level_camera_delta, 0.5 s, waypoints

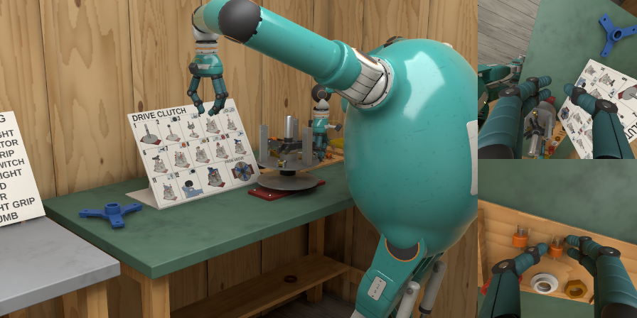R 296 572 2135, 1 100 0, -49 0 -87, 29, tips 0 -24 145, 12 21 146, -12 23 146. L -86 290 1576, 0 100 1, -88 -1 47, 19, tips 0 19 145, 12 -17 147, -12 -17 147. Base. Camera 604, 0 26 96, 100 1 0

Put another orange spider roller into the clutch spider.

R499503504500490500493t500505500i500498500m500496500 L500500500500500500501t500500500i500500500m500500500 B500500500
